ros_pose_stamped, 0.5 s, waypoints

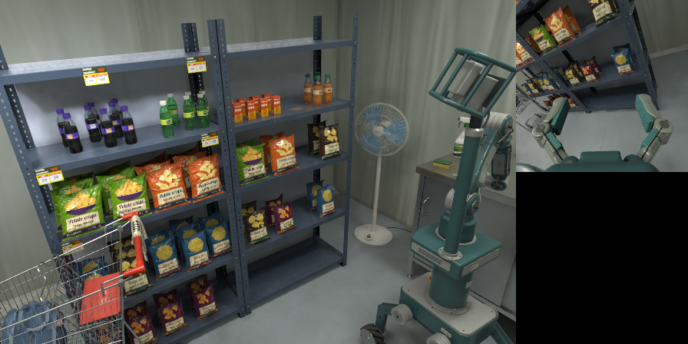R 230 -250 997, 92 38 -7, 32 -85 -41, 70. Base. Camera -760 1385 1782, 83 -40 -39, -46 -88 -6
pose: {position: {x: 0.2297, y: -0.2495, z: 0.9966}, orientation: {x: -0.731, y: 0.011, z: -0.626, w: 0.272}}
gripper: {position: 0.0698}
base: {forward: 0.0000, left: 0.0000, turn_left: 0.000}

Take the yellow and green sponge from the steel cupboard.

pose: {position: {x: 0.3467, y: -0.4093, z: 0.9999}, orientation: {x: -0.859, y: -0.070, z: -0.484, w: 0.154}}
base: {forward: -0.0001, left: -0.0001, turn_left: 0.001}
